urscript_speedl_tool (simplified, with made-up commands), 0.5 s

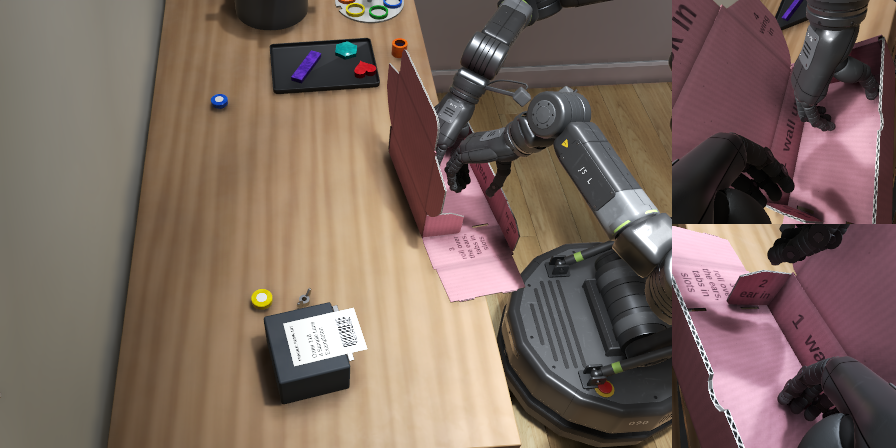R 214 1019 970, -1 100 0, -68 -1 -73, 60, tips 15 9 124, 21 84 126, 4 84 125, -13 84 122, -27 87 109. L 250 921 826, -2 99 -15, 83 -6 -56, 32, tips 15 -23 125, 21 -70 125, 4 -71 125, -13 -71 122, -28 -73 109. Base. Camera 1836, 0 78 63, 100 0 0

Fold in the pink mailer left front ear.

right: speedl(in_tool([0.000, 0.000, 0.000, 0.00, 0.00, 0.00]), a=5)
right: rq_move(96)
right: set_thumb([0.000, 0.000, 0.000])
right: set_index([0.000, -0.001, -0.002])
right: set_middle([0.000, 0.000, 0.000])
right: set_ring([0.000, 0.000, 0.000])
right: set_little([0.000, 0.000, 0.000])
left: speedl(in_tool([-0.004, 0.040, 0.005, 0.19, 0.23, -0.74]), a=5)
left: rq_move(169)
left: set_thumb([0.000, 0.000, 0.000])
left: set_index([0.000, 0.000, 0.000])
left: set_middle([0.000, 0.000, 0.000])
left: set_ring([0.000, 0.000, 0.000])
left: set_little([0.000, 0.000, 0.000])
set_base([0.000, 0.000, 0.000])
